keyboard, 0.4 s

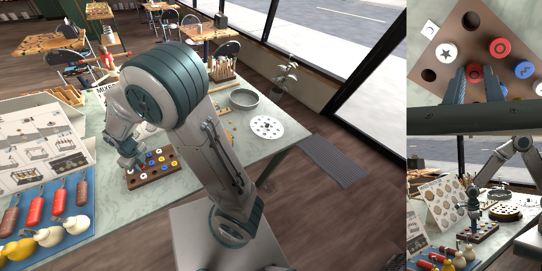R -276 585 305, 0 100 0, 32 0 95, 24. Camera 627, 0 77 64, 100 0 0

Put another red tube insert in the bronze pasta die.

> d6 r39 w7 x14
